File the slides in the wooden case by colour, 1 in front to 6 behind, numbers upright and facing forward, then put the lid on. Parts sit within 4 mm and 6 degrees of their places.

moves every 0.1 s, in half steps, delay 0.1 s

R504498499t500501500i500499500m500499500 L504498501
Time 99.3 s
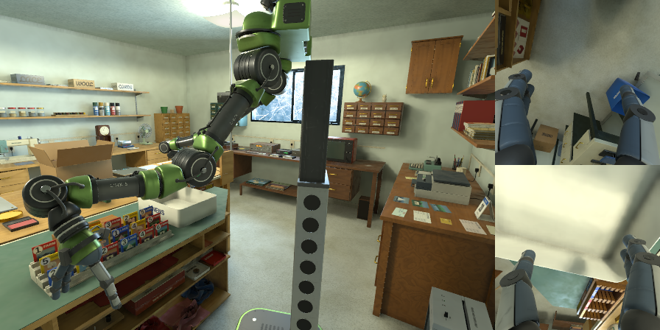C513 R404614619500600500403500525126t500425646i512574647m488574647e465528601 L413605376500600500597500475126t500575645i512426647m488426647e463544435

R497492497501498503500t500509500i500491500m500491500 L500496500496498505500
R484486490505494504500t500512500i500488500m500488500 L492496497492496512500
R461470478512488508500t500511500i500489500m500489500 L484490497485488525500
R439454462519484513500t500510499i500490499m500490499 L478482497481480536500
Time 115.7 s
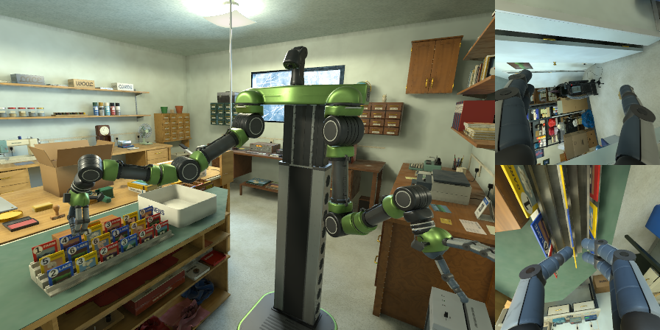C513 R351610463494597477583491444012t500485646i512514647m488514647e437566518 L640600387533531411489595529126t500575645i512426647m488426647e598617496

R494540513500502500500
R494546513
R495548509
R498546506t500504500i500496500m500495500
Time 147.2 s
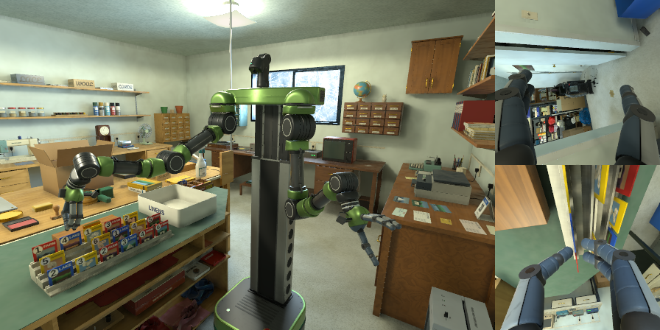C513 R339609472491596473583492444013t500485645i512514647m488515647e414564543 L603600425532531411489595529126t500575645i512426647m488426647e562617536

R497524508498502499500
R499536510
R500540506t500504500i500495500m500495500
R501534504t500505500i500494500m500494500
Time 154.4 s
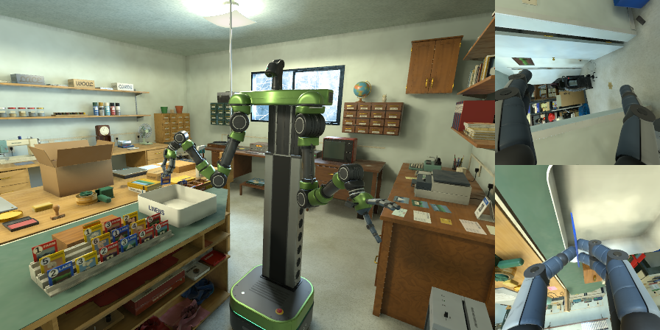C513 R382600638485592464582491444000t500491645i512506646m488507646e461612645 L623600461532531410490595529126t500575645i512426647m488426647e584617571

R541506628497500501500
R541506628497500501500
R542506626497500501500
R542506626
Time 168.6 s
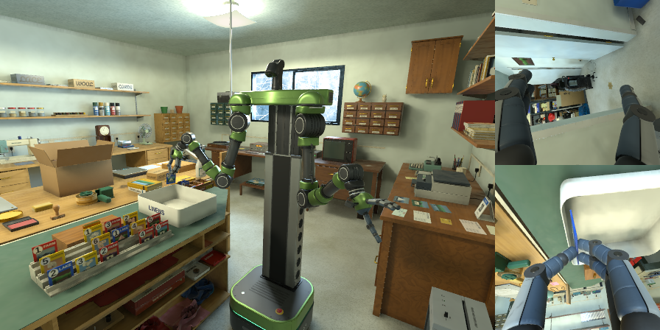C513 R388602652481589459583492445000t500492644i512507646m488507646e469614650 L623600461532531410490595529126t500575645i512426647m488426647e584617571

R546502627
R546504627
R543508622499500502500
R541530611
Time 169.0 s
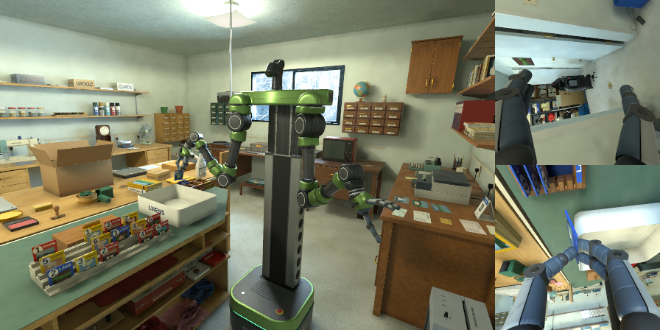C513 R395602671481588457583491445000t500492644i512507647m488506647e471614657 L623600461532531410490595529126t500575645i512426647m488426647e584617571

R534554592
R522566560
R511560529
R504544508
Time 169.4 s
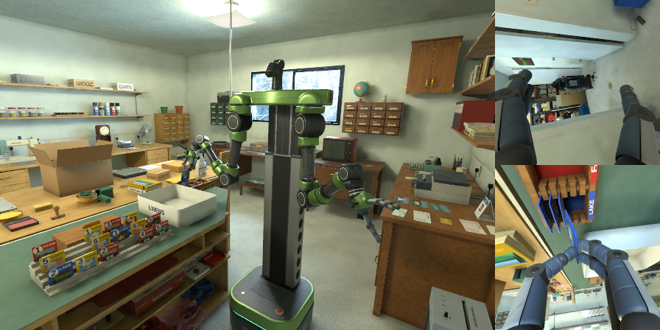C513 R399611686480588457583491445000t500492644i512507647m488506647e476615657 L623600461532531410490595529126t500575645i512426647m488426647e584617571

R502526501
hold
hold
hold
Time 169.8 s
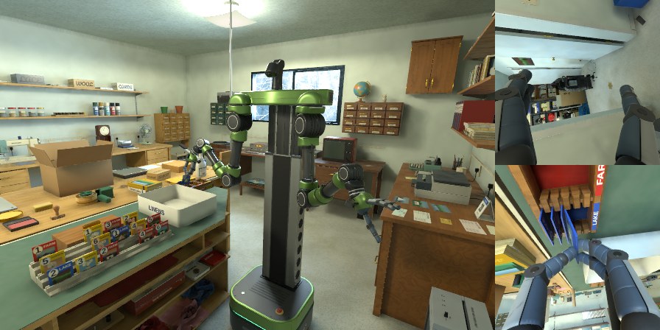C513 R400616686481588457583492445000t500492644i512507647m488506647e478616655 L623600461532531410490595529126t500575645i512426647m488426647e584617571

hold
hold
R500500500
R501500498
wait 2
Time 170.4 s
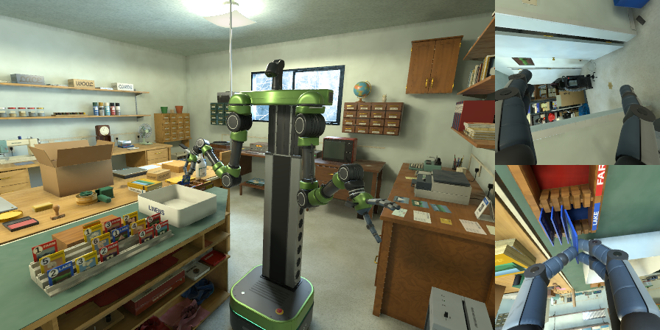C513 R400616686480588457583492445000t500492644i512507647m488506647e478616655 L623600461532531410490595529126t500575645i512426647m488426647e584617571

hold
R502492501496498499500
R502488501491496495500
R501484503484492490500
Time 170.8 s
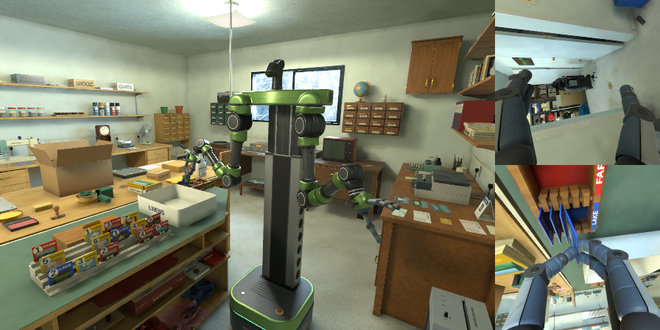C513 R400614686482587455584489446000t500492644i512507647m488506647e477615656 L623600461532531410490595529126t500575645i512426647m488426647e584617571

R501488503480490485500
R501498503481490487500
R502510501486492491500
R504514501
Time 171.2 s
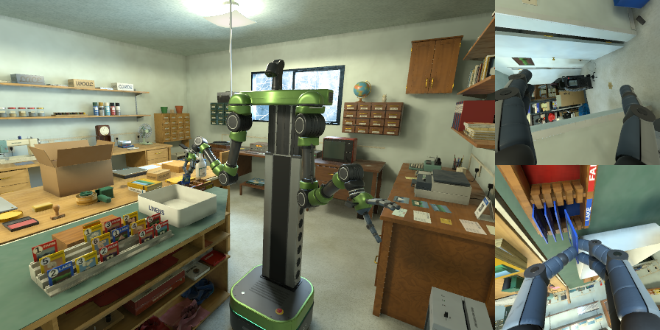C513 R400614686491584446585478452000t500492644i512507647m488506647e472614661 L623600461532531410490595529126t500575645i512426647m488426647e584617571

R504512501
hold
hold
R500500500
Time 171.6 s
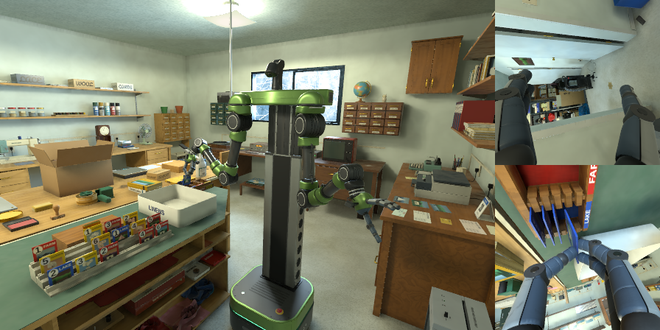C513 R400616686492583445585477453000t500492644i512507647m488506647e473614661 L623600461532531410490595529126t500575645i512426647m488426647e584617571

hold
hold
R502506501499500497500
R502514501
R502520501
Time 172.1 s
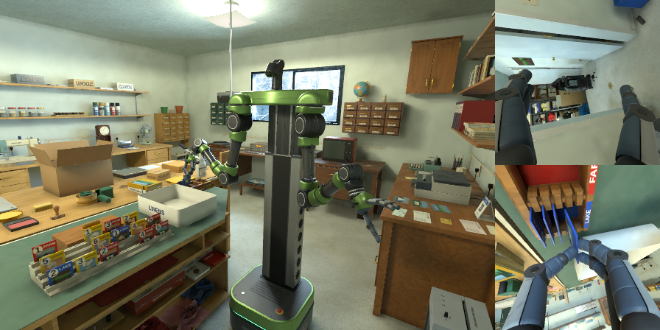C513 R400616686492583445585477453000t500492644i512507647m488506647e473614661 L623600461532531410490595529126t500575645i512426647m488426647e584617571

R502520501
R503516503
R506512506t500506498i500491496m500492496
R504510506503500499500
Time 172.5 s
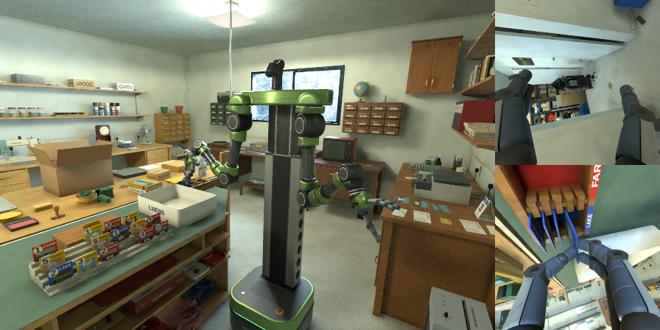C513 R400620686493583444585476453000t500492644i512507647m488506646e474614660 L623600461532531410490595529126t500575645i512426647m488426647e584617571

R501512503506500496500
R499516496508500494500
R497522490513500494500
R496528486515500494500
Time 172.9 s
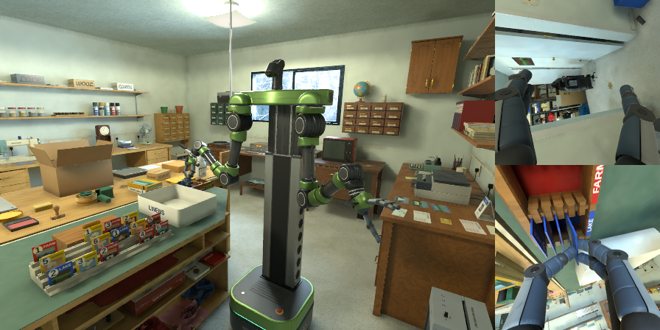C513 R401622687494585447584476452000t500491645i512506646m488506645e474615659 L623600461532531410490595529126t500575645i512426647m488426647e584617571

R492530485516500495500
R496526488515500494500
R497520490510500495500
R497514495
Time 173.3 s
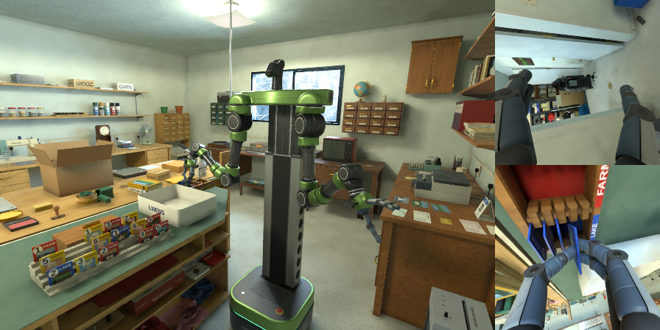C513 R400626685497589455584478450000t500491645i512506646m488506646e476615656 L623600461532531410490595529126t500575645i512426647m488426647e584617571

hold
hold
hold
R499492496
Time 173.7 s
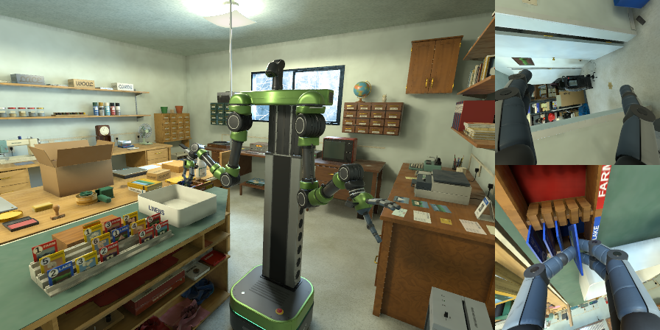C513 R400627685498590456583478450000t500491645i512506646m488506646e476615655 L623600461532531410490595529126t500575645i512426647m488426647e584617571

R499482496
R499472497503500499500
R500468500506500496500
R499472502509498492500t500508497i500492496m500493497
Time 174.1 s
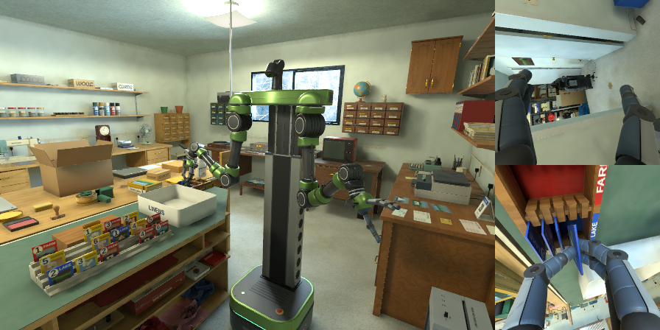C513 R399624684498590457583478450000t500491645i512506646m488506646e474615656 L623600461532531410490595529126t500575645i512426647m488426647e584617571

R500482500510498491500
R500488500512498489500
R500492500515498488500
R498492499516498489500
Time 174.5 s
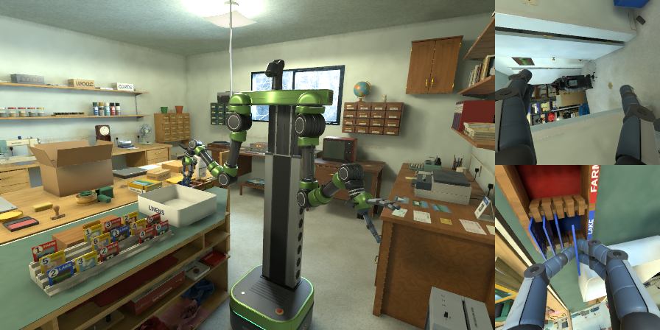C513 R399621684504593463583476449000t500490645i512506646m488506646e471614657 L623600461532531410490595529126t500575645i512426647m488426647e584617571

R500492500515498488500
R499492502515498488500
R499492502515498488500
R498492499516498489500
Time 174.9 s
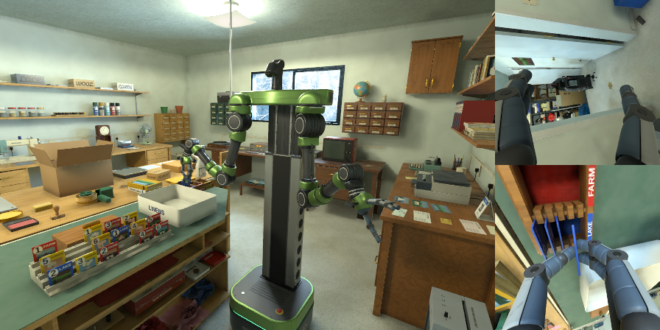C513 R399620684511595472581475448000t500490645i512506646m488506646e467613657 L623600461532531410490595529126t500575645i512426647m488426647e584617571

R498492499516498489500
R500492500515498488500
R500492500515498488500
R500492500515498488500
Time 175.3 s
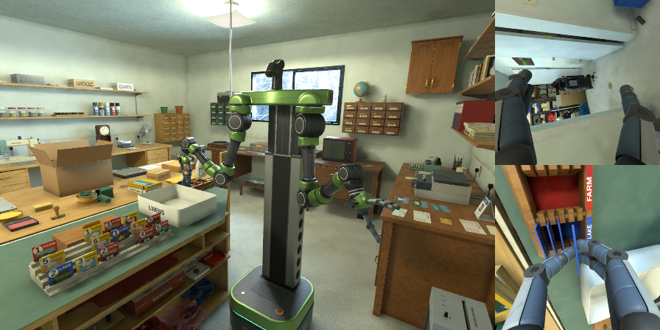C513 R399619684518597481580474446000t500490645i512506646m488506646e465613656 L623600461532531410490595529126t500575645i512426647m488426647e584617571

R498492499515498488500
R500494500511500491500
R498496499
R500498500505502497500
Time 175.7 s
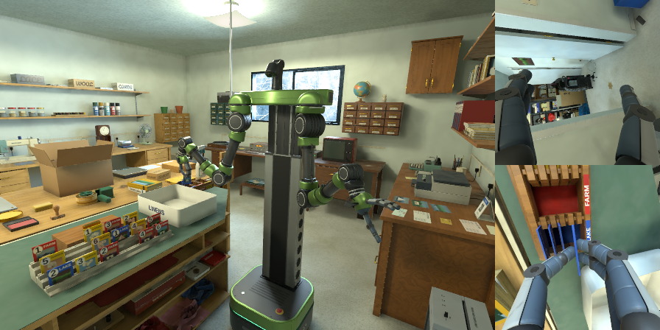C513 R398618684524596489579474444000t500490645i512506646m488506646e462612655 L623600461532531410490595529126t500575645i512426647m488426647e584617571

R501500498
R501502498503500499500
hold
hold
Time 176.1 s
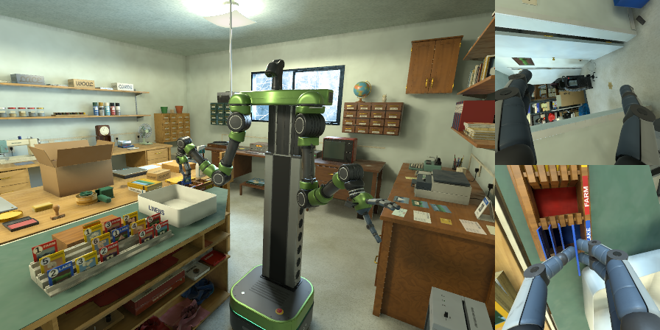C513 R398618684525596491578474444000t500490645i512506646m488506646e462612655 L623600461532531410490595529126t500575645i512426647m488426647e584617571

Rt500509496i500493497m500494498
R503498503
hold
hold
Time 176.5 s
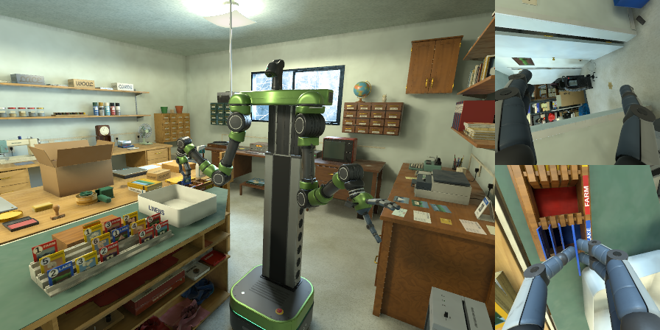C513 R398618684525596491578474444000t500491645i512506646m488507646e462612655 L623600461532531410490595529126t500575645i512426647m488426647e584617571

R502498501501500503500
R503498499503500505500
R503500499504500508500
R503500499506502508500
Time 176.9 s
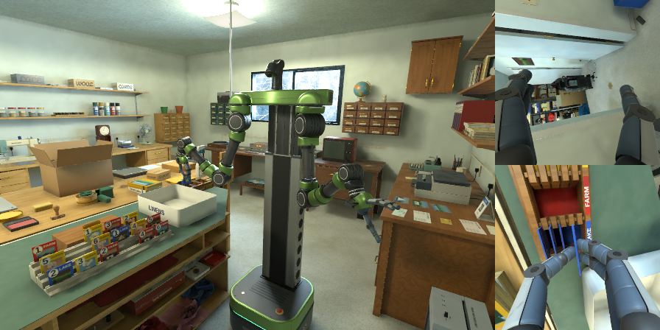C513 R398618684523597492579476443000t500491645i512506646m488507646e463612654 L623600461532531410490595529126t500575645i512426647m488426647e584617571

R503500499506502508500
R503500499507500511500
R503500499507500511500
R503500499507500511500
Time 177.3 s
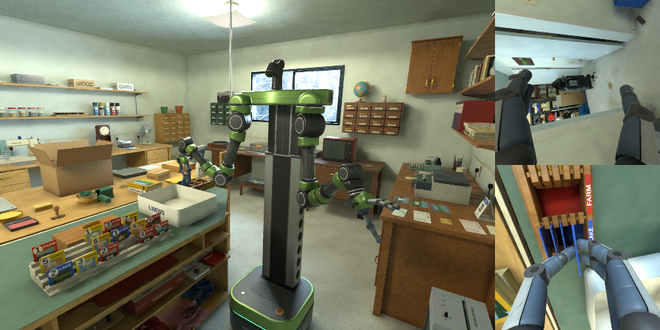C513 R398618684517598496580484442000t500491645i512506646m488507646e467614653 L623600461532531410490595529126t500575645i512426647m488426647e584617571

R503498499505500510500
R503500499506500508500
R503500499504500508500
R502500501504502506500
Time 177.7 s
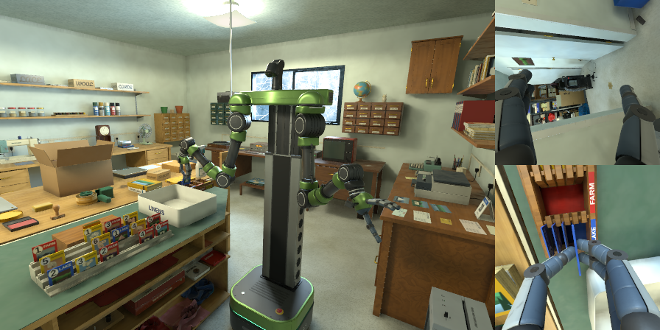C513 R398618683512599499580489442000t500491645i512506646m488507646e470615651 L623600461532531410490595529126t500575645i512426647m488426647e584617571

R502500501503502505500
hold
R502500501501500503500
hold
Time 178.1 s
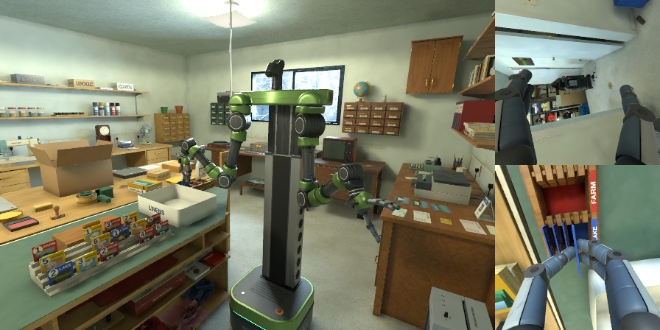C513 R398618683510600500580492441000t500491645i512506646m488507646e471615651 L623600461532531410490595529126t500575645i512426647m488426647e584617571

hold
hold
R502502501501500498500
R504506501501500496500
R504510501
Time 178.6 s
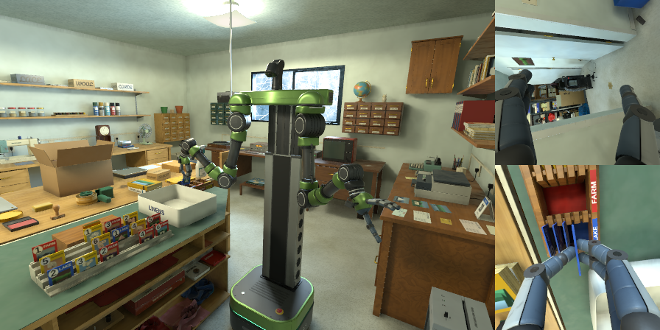C513 R398619683510600501580493441000t500491645i512506646m488507646e471615651 L623600461532531410490595529126t500575645i512426647m488426647e584617571

R503514503
R501516503
R501516503
R503514505
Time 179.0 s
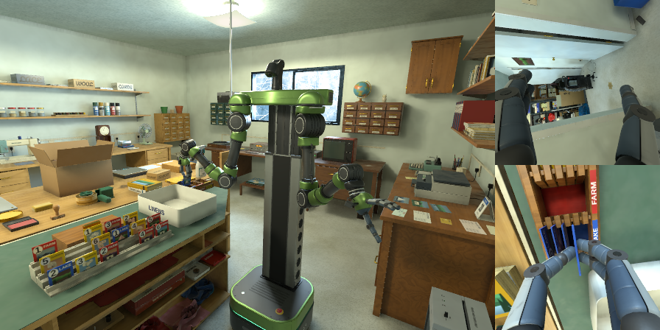C513 R399621683511599501580492441000t500491645i512506646m488507646e473615650 L623600461532531410490595529126t500575645i512426647m488426647e584617571

R506512508
R506510506503502499500
R503510503505502497500
R499512497508500496500
